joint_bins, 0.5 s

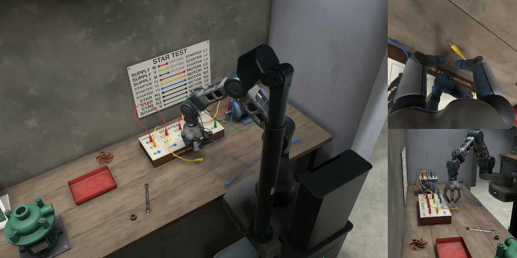R joints 39 -74 34 102 0 44 -40, 518 122 833, 0 0 -100, 26 96 0, 0, tips 0 -35 157, 20 0 158, 0 -24 98, -20 0 158. Torso joints 564. Base. Camera -532 624 2006, 67 -32 -67, -49 -87 -7

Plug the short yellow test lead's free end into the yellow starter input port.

126 123 131 133 134 125 130 0 128 128 128 128 128 128 128 128 128 128 128 128 128 128 128 128
